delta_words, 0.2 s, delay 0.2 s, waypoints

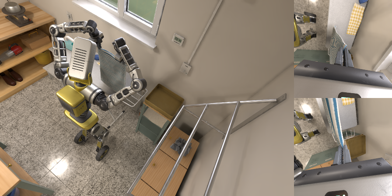R -29 830 912, 15 96 24, 54 -28 80, 4. L -232 831 1048, 15 96 24, 53 -28 80, 4. Base. Camera 2195, 14 80 58, 98 -18 0

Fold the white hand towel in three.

R left 10 up 29 near 15 tipaway 1 tipright 1 close 1 L left 9 up 29 near 15 tipaway 2 tipright 1 open 1 B500500500
